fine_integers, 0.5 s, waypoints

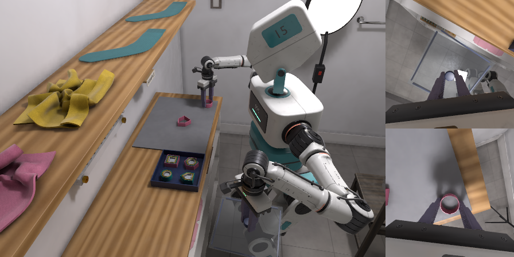R 253 -512 28, 0 0 -100, -76 -65 0, 58. L 321 440 168, -1 0 -100, 25 -97 0, 29. Base. Camera 567 983 985, -12 -79 -60, -99 17 -3
25292,-51200,2826,28529,-13083,49,5826,32077,44016,16819,31153,3904,-123,2868,0,0,0

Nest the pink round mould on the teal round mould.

27213,-47750,7531,28600,-12971,-77,5532,32062,44024,16819,31153,3903,-120,1890,-1,0,0
